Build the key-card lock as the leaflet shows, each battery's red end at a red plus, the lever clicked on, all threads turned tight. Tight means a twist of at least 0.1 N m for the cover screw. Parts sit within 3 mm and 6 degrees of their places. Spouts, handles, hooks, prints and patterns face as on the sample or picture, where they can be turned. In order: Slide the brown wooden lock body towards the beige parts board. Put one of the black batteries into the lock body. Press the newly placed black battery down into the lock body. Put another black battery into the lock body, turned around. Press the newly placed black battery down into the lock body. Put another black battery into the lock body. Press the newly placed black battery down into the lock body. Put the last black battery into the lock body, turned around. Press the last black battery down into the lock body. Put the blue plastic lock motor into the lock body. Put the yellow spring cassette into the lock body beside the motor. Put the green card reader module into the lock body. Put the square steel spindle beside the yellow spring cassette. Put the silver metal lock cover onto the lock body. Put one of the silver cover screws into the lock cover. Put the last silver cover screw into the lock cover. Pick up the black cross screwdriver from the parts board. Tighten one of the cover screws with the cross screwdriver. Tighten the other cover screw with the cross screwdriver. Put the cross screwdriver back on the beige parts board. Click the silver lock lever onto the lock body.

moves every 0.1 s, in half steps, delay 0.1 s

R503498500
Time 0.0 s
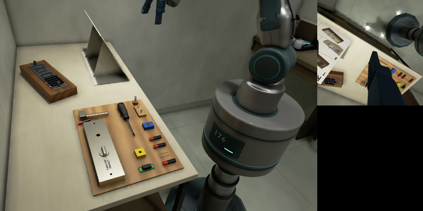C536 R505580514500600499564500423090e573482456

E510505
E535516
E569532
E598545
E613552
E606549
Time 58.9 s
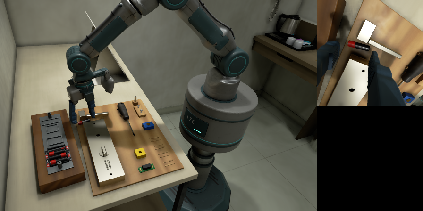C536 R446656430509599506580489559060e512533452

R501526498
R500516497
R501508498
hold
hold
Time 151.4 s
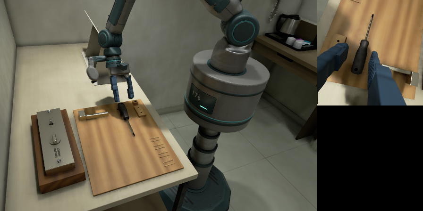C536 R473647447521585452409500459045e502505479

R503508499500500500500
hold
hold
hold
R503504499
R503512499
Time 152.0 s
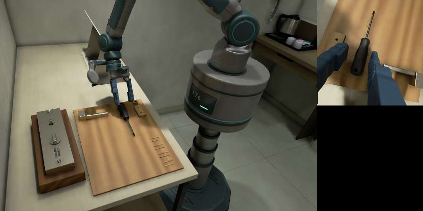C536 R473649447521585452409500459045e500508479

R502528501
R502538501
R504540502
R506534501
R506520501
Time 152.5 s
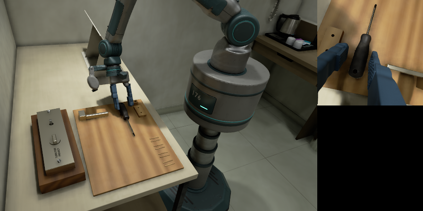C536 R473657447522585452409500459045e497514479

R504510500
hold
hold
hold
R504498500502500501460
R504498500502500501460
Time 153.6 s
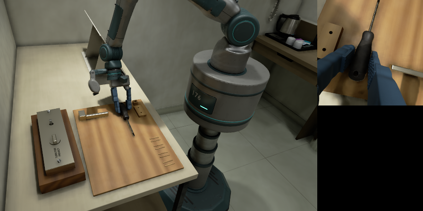C536 R473660448521585452409500459032e495516479

hold
R503490499
R503482499
R503470497
R507462490
R515460472
R525464450
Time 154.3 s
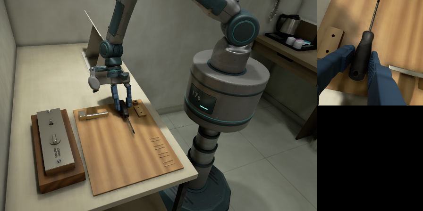C536 R473655447521585452409500459032e497512478

R537482427
R543500414
R540516421
R530524439
R517522466
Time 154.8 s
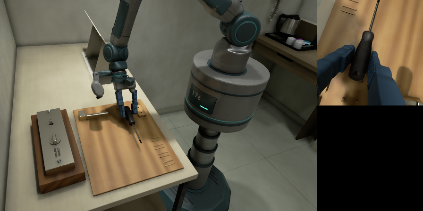C536 R481653430521586453409500459032e501508466

R508516486
R503506497
hold
hold
hold
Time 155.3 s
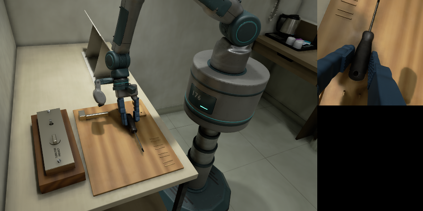C536 R483657425521585453409500459032e500511462

R503502499
R502506501
R502510501
R502512501
R504510502
R504506502
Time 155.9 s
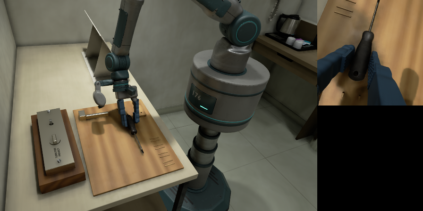C536 R483659425521585453409500459032e498513462

hold
hold
R503498499500500500512
hold
R501496498
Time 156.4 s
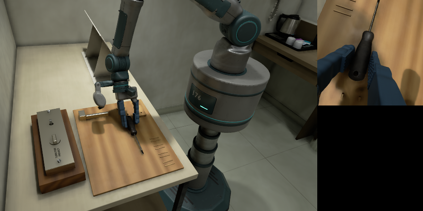C536 R483660425521585452409500459037e498514462

hold
R503494499496500498500
R503494499493500497500
R502494501485500493500
R503492499477500492500
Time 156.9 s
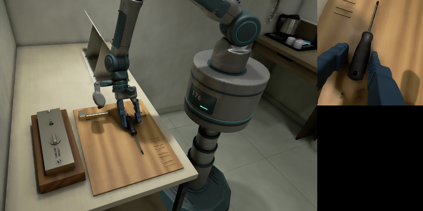C536 R483659425523583449409500459044e498515463

R502492501470500489500
R503488499467500485500
R503488499469500486500
R503490499473500488500
R503492499480502491500
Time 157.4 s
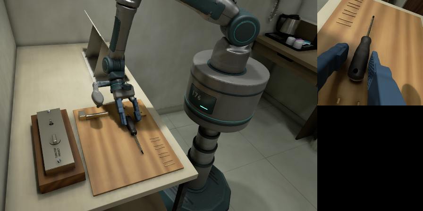C536 R483657425531565431409500459044e492523472

R502494501487500494500
hold
R503496499497500501500
hold
hold
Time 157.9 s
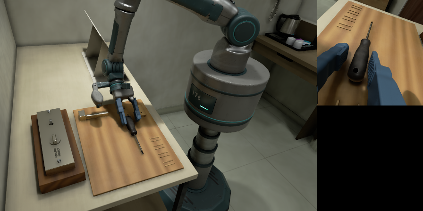C536 R483657425533558426409500459044e490528475

hold
R502500501
R502504501500502500500
R502506501
R504506502500502500500
R504504502
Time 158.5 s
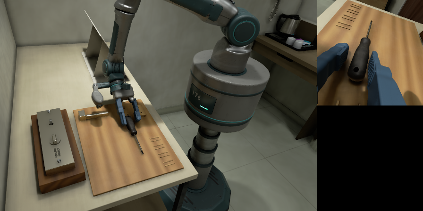C536 R483658425532558425408500460044e490529475

R504504502
hold
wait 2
R503496499500500500460
R503496499500500500460
R503498499500500500460
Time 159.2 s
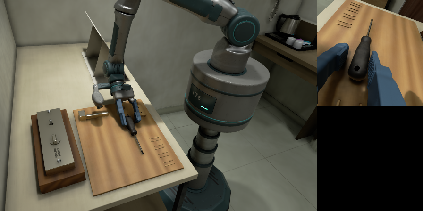C536 R483659425532558425408500461044e490530476

R502498501500500500460
R502498501500500500490
R502498501500500500490
R503498499500500500490
hold
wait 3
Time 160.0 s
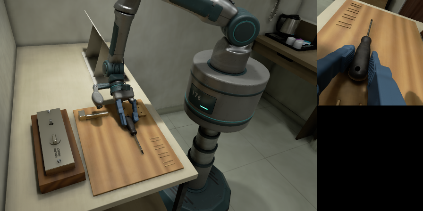C536 R483659425532558425408500461032e490530475

R503492499
R503484499
R504466502499500502500
R502446501498498504500
R500420500499494508500
R498400499497490512500
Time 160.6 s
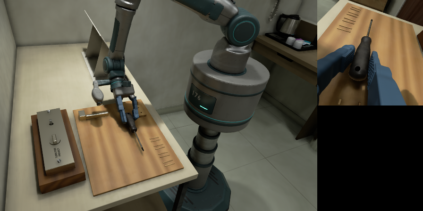C536 R483653425531558425408499461032e492525476

R494382499496486518500
R488372500492480523500
R481368500491476528500
R476370498489472532500
R469378497489468537500
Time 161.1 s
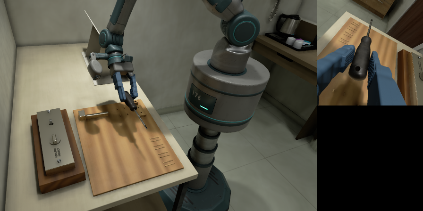C536 R480624425531561427416481449032e505501475

R462390497488462543500
R454406498488460545500
R453424498486458546500
R451444497486456547500
R448460497486454548500
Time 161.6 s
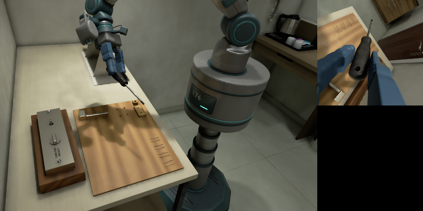C536 R469599425531566431450450430032e516488474

R445476498487454548500
R446486498486454546500
R446494497488452545500
R446496497488452545500
R445498498488452544500
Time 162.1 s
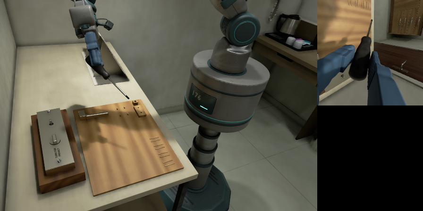C536 R455593424531571436506432427032e513492473

R445498499486450544500
R446498497487450542500
R446500497488450541500
R446500496487448542500
R446502498488448542500
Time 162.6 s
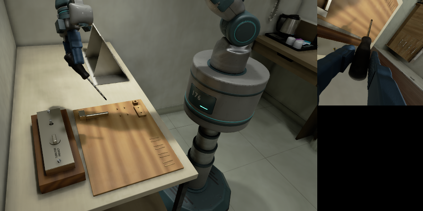C536 R440593424530575442560437450032e505501471

R446502498489448541500
R447506500490448540500
R450508497489446539500
R451510498488446538500
R453510497490444536500
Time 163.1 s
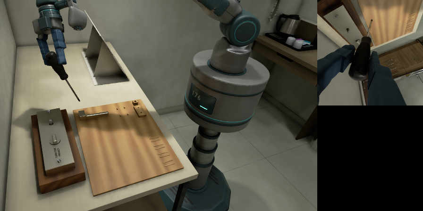C536 R426595423529580447592462493032e497513469

R457510499490444536500
R464512499489448532500
R472514499491454529500
R482516500494464523500
R492516499496474516500
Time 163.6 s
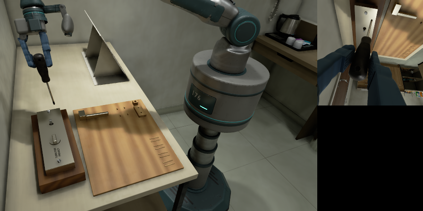C536 R414599423528584453591492540032e490531466

R500512500497486507500
R503508499
R504502500499500502500
hold
hold
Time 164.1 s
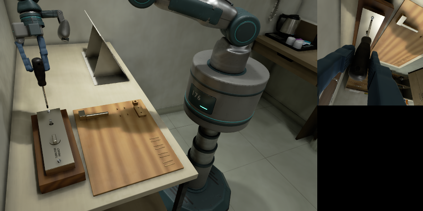C536 R412603423528585455586499551032e489536466

hold
hold
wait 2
R509498501
hold
hold
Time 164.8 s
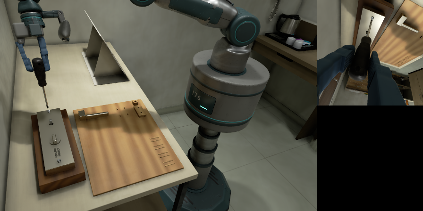C536 R413603423527585454586499551032e489535466

hold
R504504500
R505514499
R505518499
R505514499500502500500
R506506497504520500500
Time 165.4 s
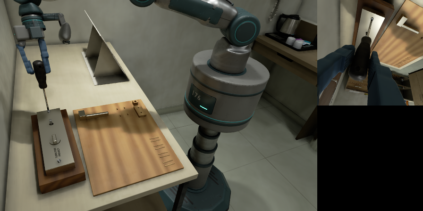C536 R413605423527585454586499551032e489536466

R507504495510540503500
R509504496513554505500
R509504495516556504500
R506502495515556500500
R505502493515556499500
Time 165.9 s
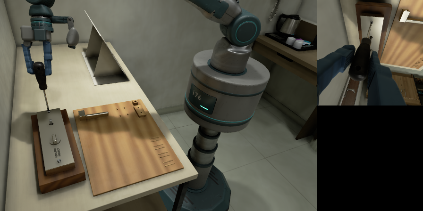C536 R413606422509589454598500519032e496516465

R505502494514556497500
R506502494514556496500
R505502493513556495500
R505502493513556493500
R502502493514556491500
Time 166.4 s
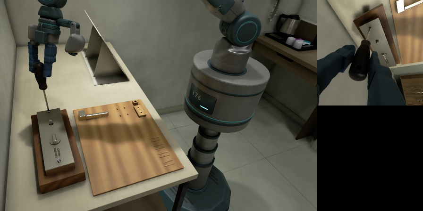C536 R414606420489593466595500470031e505504461

R502502495513558490500
R501502493513558490500
R501502494512558489500
R500502494511556488500
R501500496510556487500
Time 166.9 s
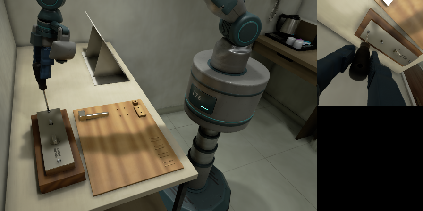C536 R413606418483597483569499428031e507503455

R501500496508558486500
R500500496507558485500
R499500497505558485500
R499500497504556484500
R501500496502558484500
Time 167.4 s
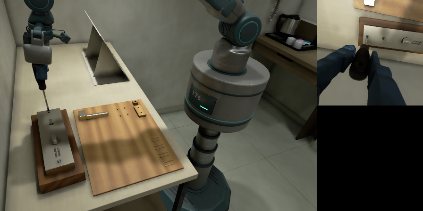C536 R412606417487599496526499403031e505508450

R501500496501558484500
R500500498499558490500
R498500498498554496500
R502500498498538500500
hold
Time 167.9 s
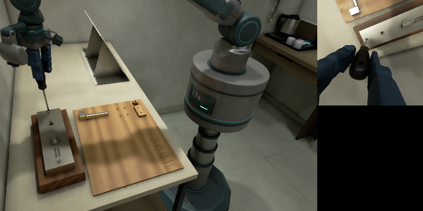C536 R410606416494600501477499403031e501516448

hold
hold
R506492500500496500500
R509486501501488502500
R513482502501464502500
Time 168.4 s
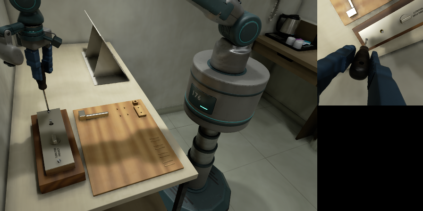C536 R410606416494600502471500404031e501516447

R514484504500438500500
R516490507500408500500
R515494509500388498500
R515496514502378498500
R512496514503376499500
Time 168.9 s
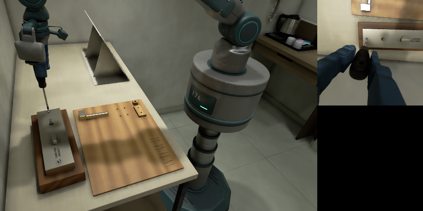C536 R413604417493600497531499405031e503510450

R510496518500376500500
R508496518500374500500
R501498519502374499500
R498498516502374499500
R492498513502376500500
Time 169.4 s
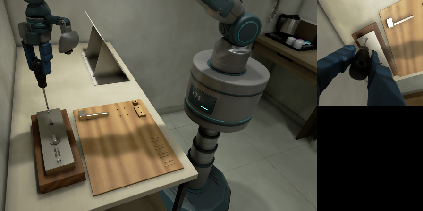C536 R414604422500600492599499484031e502511453

R491496514500374500500
R489496509500374500500
R487496507500378500500
R487498502502390501500
R492498499501410502500
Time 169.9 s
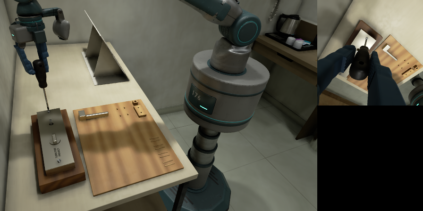C536 R411604424507600496559499581031e496521453

R497496499501446502500
hold
hold
R504498501500500500500
hold
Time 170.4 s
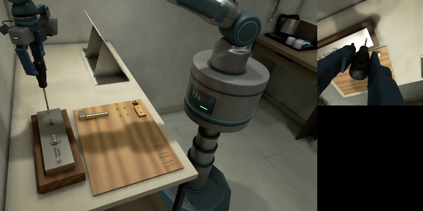C536 R409604424507600499520499598031e495526452

hold
hold
R506500501
R508506500
R506510501
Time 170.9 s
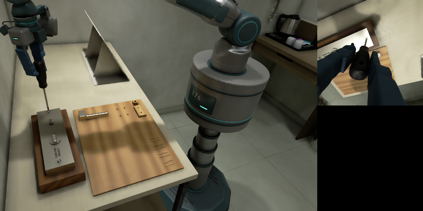C536 R409604424507600500520499598031e495526452

R506512499500504500500
R510508500500532500500
R516504500500566500500
R520504498498598501500
R520504495497616499500
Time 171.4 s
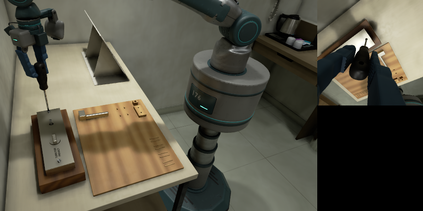C536 R410606425506600498541499591031e496523453

R520504491499624498500
R518504487499626499500
R516504484498626499500
R514504483498626499500
R510504481498626500500
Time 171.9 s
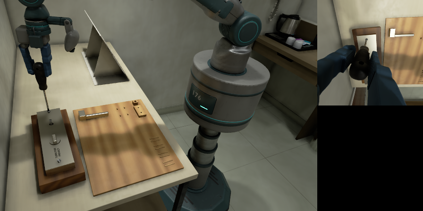C536 R414606422500600493600500499031e500514453

R506504481498628498500
R500504481497628499500
R496504483497626499500
R494504486497626500500
R493502489496624502500
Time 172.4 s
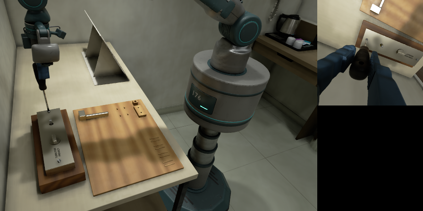C536 R413606417494600497544500410031e503511450

R493502491497612501500
R493502495498590502500
R496502496498554500500
R502502500498522500500
hold
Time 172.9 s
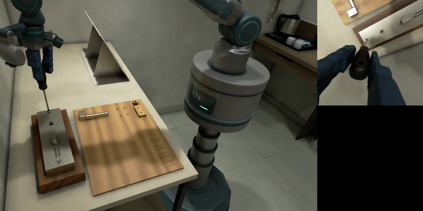C536 R410606416493600502471500404031e501515447

hold
hold
R504494499499498498500
R506488500500490500500
R509482501500466500500
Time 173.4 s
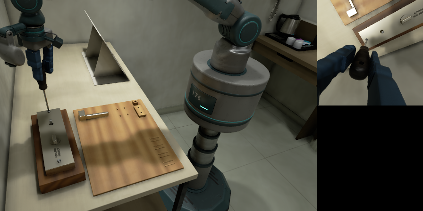C536 R411606416493600502472500404031e501515447

R514482504500438500500
R516488509500408500500
R517494511500388498500
R515498512500378498500
R512496514503374499500
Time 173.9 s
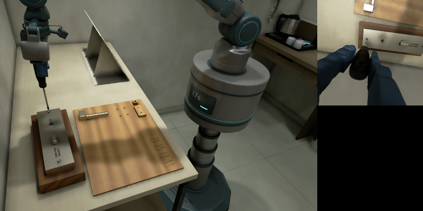C536 R413604418494600496541499409031e504510450

R511498518502374501500
R508496518500374500500
R502496518502376499500
R496496517502376499500
R492498513502374500500
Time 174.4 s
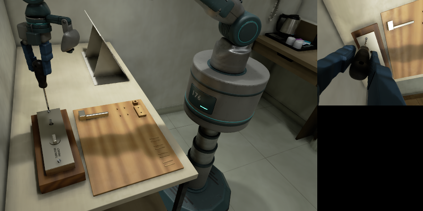C536 R414604422500600493600499495031e502511453

R491498514500374500500
R489496509500374500500
R487496507500378500500
R489498501502390501500
R492498499501410502500
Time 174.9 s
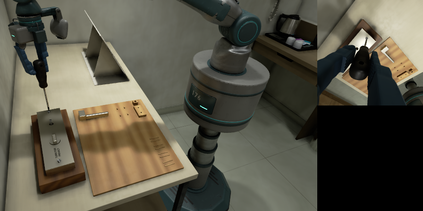C536 R410604424507600497551499586031e497521453

R497500499501446502500
R503506501
R504510501
R504512501498506500500
R508508500498532500500
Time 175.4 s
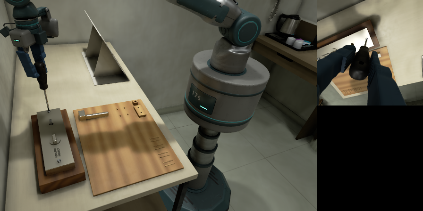C536 R409606424507600499520499598031e495526452

R516504498498566500500
R520504496498598501500
R522504495497616499500
R520504491497624500500
R518504487499626499500
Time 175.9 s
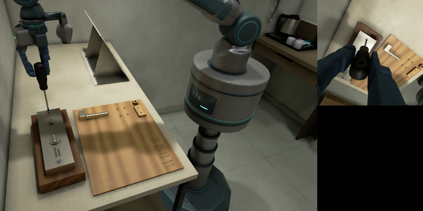C536 R412606424504600495580500560031e498518453

R515504483498628499500
R512504483496628499500
R510504483496626500500
R506504481496626501500
R499504481498626501500
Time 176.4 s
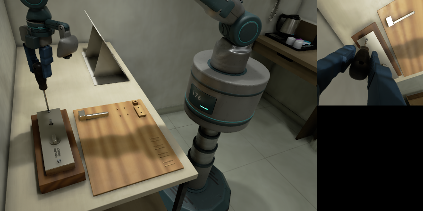C536 R414606420497600494590500456031e502511452

R496504483497628499500
R491502486496628501500
R492502490496624502500
R493502491497610501500
R493502495498592502500
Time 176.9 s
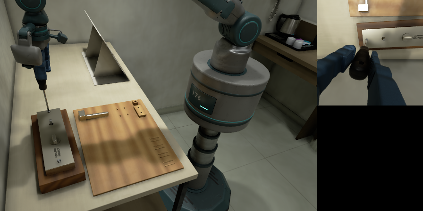C536 R412606417493600500503500400031e502513449

R496502496498556500500
hold
hold
hold
R506494500500498500500
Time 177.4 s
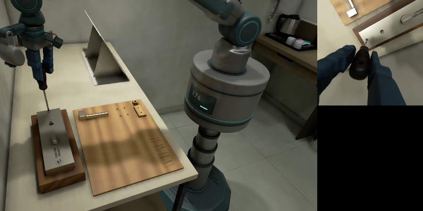C536 R411606416493600502470500404031e501516447

R506488500500490500500
R511482501500466500500
R514484504500438500500
R516488509500408500500
R517494511500388498500
